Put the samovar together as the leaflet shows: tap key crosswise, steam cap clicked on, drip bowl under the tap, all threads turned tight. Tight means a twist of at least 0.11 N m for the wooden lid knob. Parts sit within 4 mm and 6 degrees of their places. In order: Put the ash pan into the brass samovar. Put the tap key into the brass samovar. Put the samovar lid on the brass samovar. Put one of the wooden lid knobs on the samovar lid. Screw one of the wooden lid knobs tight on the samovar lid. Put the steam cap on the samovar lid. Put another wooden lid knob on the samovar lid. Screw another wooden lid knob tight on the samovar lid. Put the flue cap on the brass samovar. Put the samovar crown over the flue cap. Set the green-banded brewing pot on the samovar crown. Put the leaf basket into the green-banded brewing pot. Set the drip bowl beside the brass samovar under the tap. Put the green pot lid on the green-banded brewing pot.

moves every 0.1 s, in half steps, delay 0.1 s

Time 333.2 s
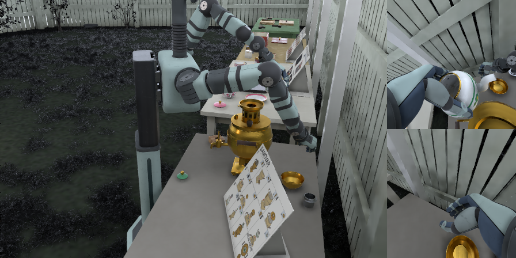C526 R629685592497575567597519483023t513521604i517557605m503557605r490558602e568589546 L593621614501597474403495478080t513512603i518413605m503414606r489417603e517545663

L411522482499500506500e497496518
L416534491e497498511
L430534494499500503500e505502508
L447526495499500503500e514506508
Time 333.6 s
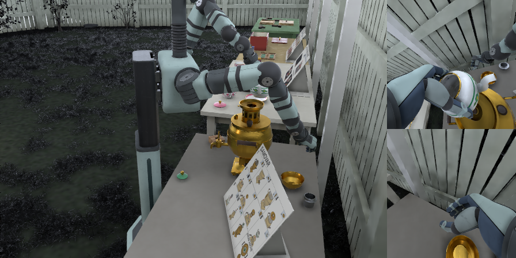C526 R629684592497575567597519483023t513521604i517557605m503557605r490558602e568589546 L575624610499596473403492476080t513512603i518413605m503414606r489417603e515544667

L470514497
hold
hold
hold
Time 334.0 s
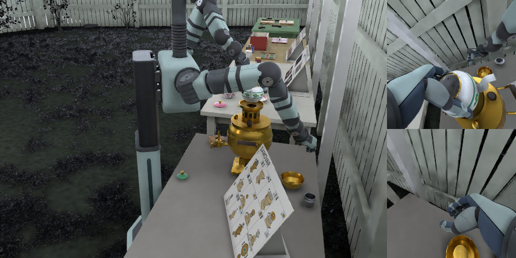C526 R629685592497575567597519483023t513521604i517557605m503557605r490558602e568589546 L568628609498596473403491476080t513512603i518413605m503414606r489417603e516544668

L496504500501498497500
L494512499500498493500
L496514498500498493500
L497510499
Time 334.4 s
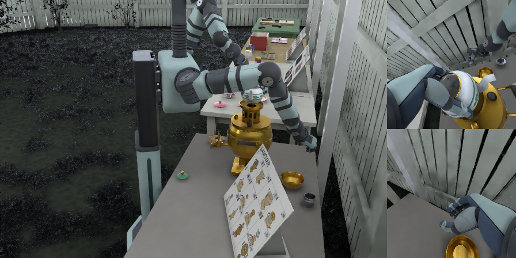C526 R629684592497575567597519483023t513521604i517557605m503557605r490558602e568589546 L568630609501596473403494474080t513512603i518413605m503414606r489417603e516544665

L497510502t499468502m501514500
L497512502
R497498502 L497510502
L497510502
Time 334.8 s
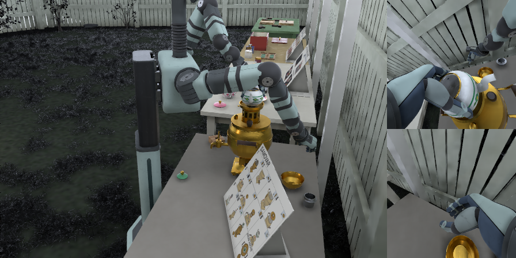C526 R629684592497575567597519483023t513521604i517557605m503557605r490558602e568589546 L568632608502596473404494474080t513512603i518413605m503414606r489417603e517545664

L498508501
L498504501
L498504504
hold
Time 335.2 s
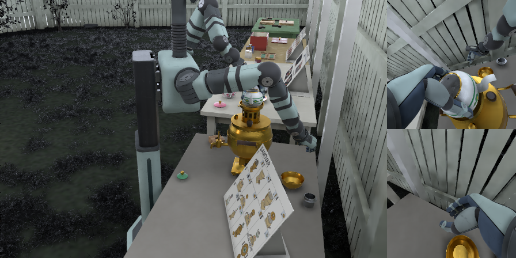C526 R629684592497575567597519483023t513521604i517557605m503557605r490558602e568589546 L568634608502596473404495474080t513512603i518413605m503414606r489417603e518546664

Lt497469502r502506501
hold
hold
hold
L497502507
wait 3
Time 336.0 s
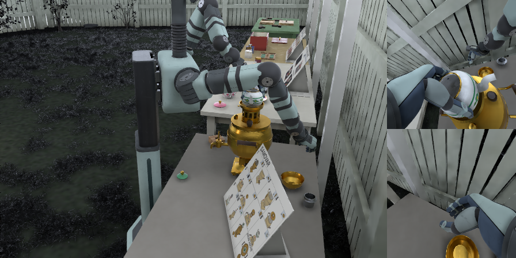C526 R629685592497575567597519483023t513521604i517557605m503557605r490558602e568589546 L568633609502596474404495474080t513512603i518413605m503414606r490417603e518546664

hold
L497504502t498485503i499509502m501507500r501503500
Lt500501500i500499500m500501500r500501500
Lm500499500r500499500
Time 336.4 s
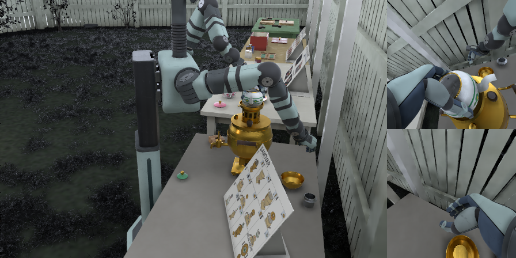C526 R629684592497575567597519483023t513521604i517557605m503557605r490558602e568589546 L568634609502596474404495474080t513514602i518412605m503414605r490417603e518546664

hold
Lt500498501i499499500m500499501r500498500
Li500498499m500498500r500498500
Lt500501499i500495497m500495498r500495499
Lt499504497i500491494m500492495r500490497
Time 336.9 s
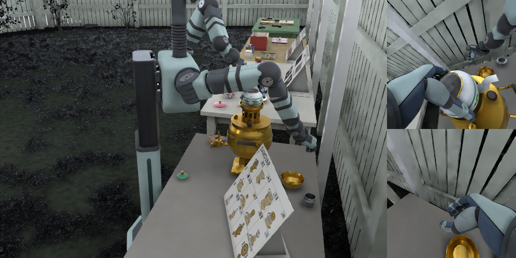C526 R629684592497575567597519483023t513521604i517557605m503557605r490558602e568589546 L568634609502596473404495474080t514516601i518411604m503412606r490415603e518546664

Lt499507495i500489494m500489494r500489495
Lt499508494i500489493m500488493r500491495
Lt498507493r500491495
Lt498503496i500498498m501496497r500493496
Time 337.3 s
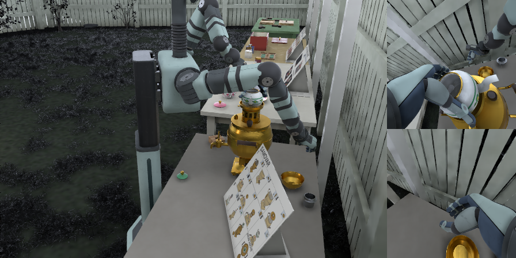C526 R629684592497575567597519483023t513521604i517557605m503557605r490558602e568589546 L568634609501596473404494474080t513523597i518400598m503400600r490404598e518546664

Lt500499500r500495497
Lt500498502
hold
Lt500500501
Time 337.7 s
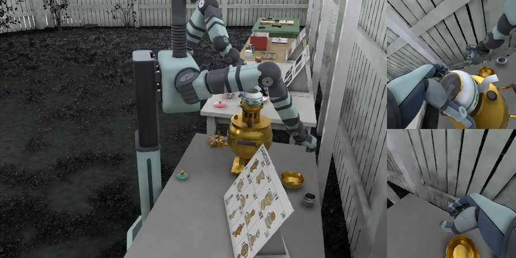C526 R629684592497575567597519483023t513521604i517557605m503557605r490558602e568589546 L568634609502596473404494474080t512525595i518398596m504397597r490396594e518546664

Lt500500501
Rt499499500i500501500m500499500
Rt499493502i499509502m500494497r500496498
Rt500481502i498521502m501482481r501482487
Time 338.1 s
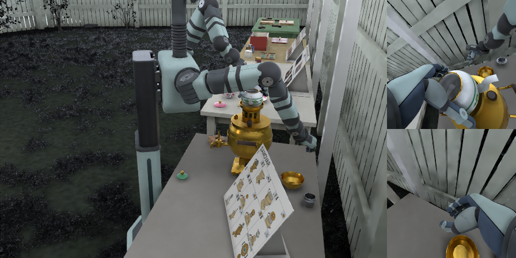C526 R629684592497575567597519483024t513521604i517558605m503557605r490558602e568589546 L568634609502596473404494474080t512525596i518398596m504397597r490396594e518546664

Rt500473499i496526499m502481467r502477472
Rt500476497i496521496m501489466r502482461
Rt500485497i498512497m501497480r501493470
Ri499506498m501500490
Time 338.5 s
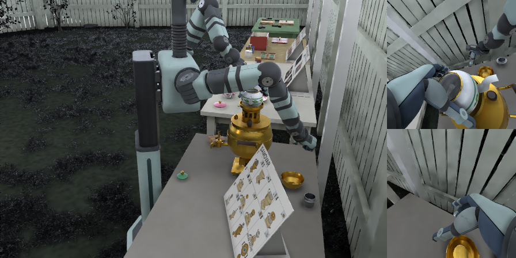C526 R629684592497575567597519483057t512492604i513585605m505537567r492533563e568589546 L568634609502596473404494474080t512524596i518398596m504397597r490396594e518546664

Rm500499495r500499495
Rr500501496
R504498495498504501500t500503501i500497501 L497492502
R517498482496512500500t500504501i500496501 L498480504
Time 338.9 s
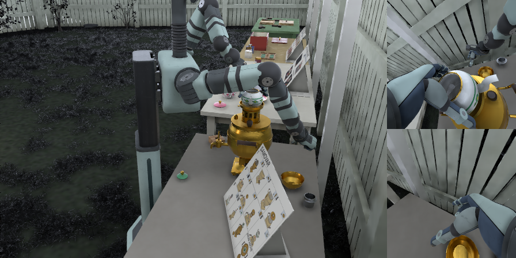C526 R629685592497575566597519482060t512490603i513589604m505536563r492533557e568589546 L568634609502596473404494474080t512524596i518398596m504397597r490396594e518546664

R531496471493520500500t500504501 L498466504
R543498459491528501500t500505500i500495500 L497454507e488492522
R550498452490532499500t500504501i500497501 L496446512e495496534
R553498448488532500500t500510502i500490502m500500499r500500499 L497440521e491494543
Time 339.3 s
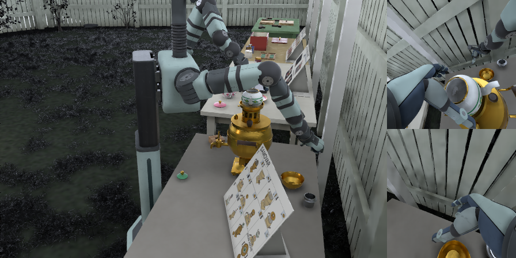C526 R637684584508578562592518466051t513496605i513582605m505536563r492534555e568589547 L568626610502596473404495474080t512524596i518398596m504397597r490396594e516544667

R551500449488532500500t500501500i500498500m500501500r500499500 L508450540496498498500e489494551
R545500451489532502500t500502500i500498500 L525468562490494492500e495502567
R533502451488532500500t500513501i500487501m500500498r500500499 L539488577485492488500
R520506452488534500500t501529498i501472498r500500497 L546498582483492487500
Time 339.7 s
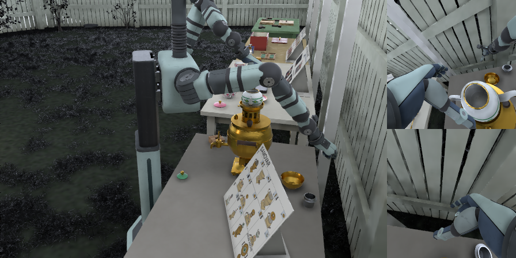C526 R648685572521582553581516444045t513500605i513578606m505537562r492533555e570591550 L572617619506595469404497472080t512524596i518398596m504397597r490396594e513543679

R500512451488534500500t502530497i502471497m500500497 L548500581485492488500
R479518447488532500500t500486498i500515498m500500502r500500502 L550500580489492490500
R457524446488532500500t499492500i498509501m500500502 L549500578491494494500
R438528449489532502500t499494500i499506500 L549500578491496494500
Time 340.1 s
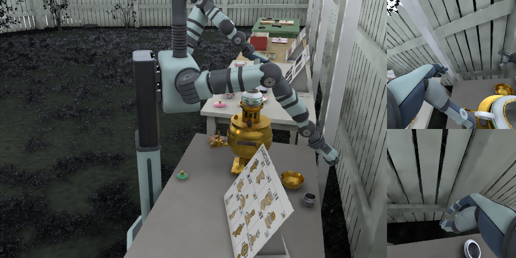C526 R647688561532586540564511424022t513516605i513564606m505537561r492533554e571592552 L584617636515590460406501467080t512524596i518398596m504397597r490396594e515548696

R427530451489532502500t500501499i500498499m500500501 L549502578491496494500
R424530453488532500500t500496499i500504499 L547502579491494494500
R424532453488530500500t500491500i500509500 L549500578491494494500
R424532453489530502500t500489500i500510500 L549500578492494491500
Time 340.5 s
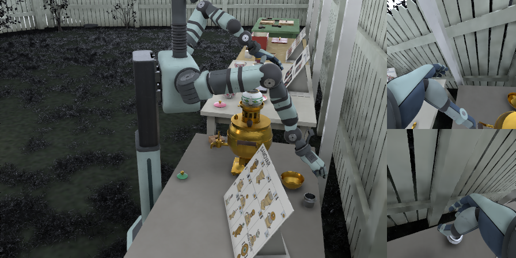C526 R632695550539589524544505411027t513512604i513567605m505536562r492534556e570592552 L595617653521587455407503463080t512524596i518398596m504397597r490396594e515555710

R433528457491528501500t500489500i500511500 L547500576492494491500
R446522466493522500500t500492500 L547500576491496494500
R465514477496514500500 L550500577491496494500
R483506492 L550500577491494494500
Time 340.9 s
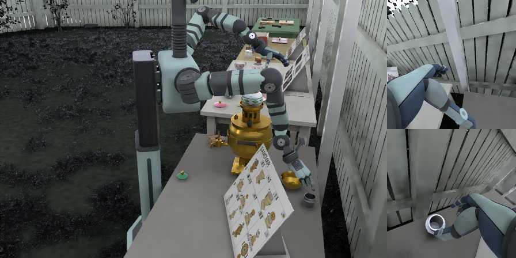C526 R619702541542590512527500404045t513499605i513579606m505536563r492534556e571597551 L609617672527582450409506459080t512524596i518398596m504397597r490396594e514564722

R496500498498502501500 L547506576490494492500
L546516575490494492500
L542534568490494492500
L535556556490494492500
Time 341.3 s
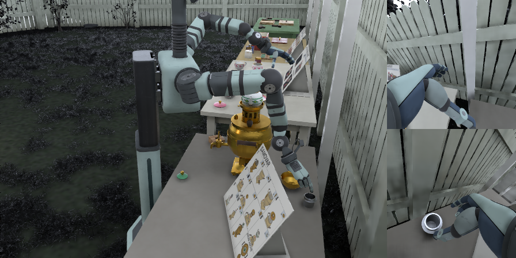C526 R619702541542590511526499403046t513499605i513579606m505536563r492534556e572597552 L620621687534576445411507455080t512524596i518398596m504397597r490396594e516573727

L527572544490494492500
L519580535490494492500
L514576527492496491500
L510562520494496494500
